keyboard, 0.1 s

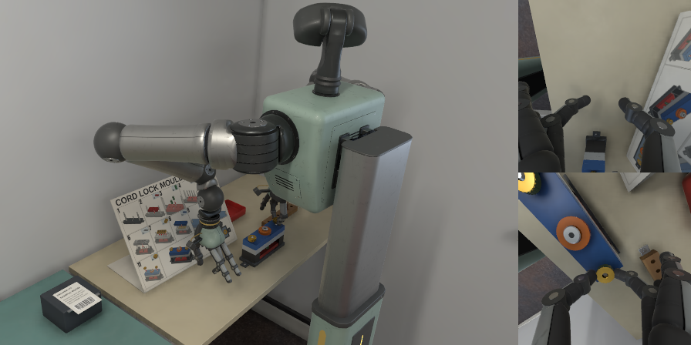R 134 909 1506, 0 100 0, -37 0 93, 22, tips 0 -20 144, 23 85 142, 0 20 146, -23 83 143. L -85 925 1232, 0 100 0, -80 0 60, 42, tips 0 30 145, 23 -102 129, 0 -29 147, -23 -100 131. Base. Camera 1018, 3 44 90, 100 -8 0

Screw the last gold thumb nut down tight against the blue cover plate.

R> f1 e12 x15
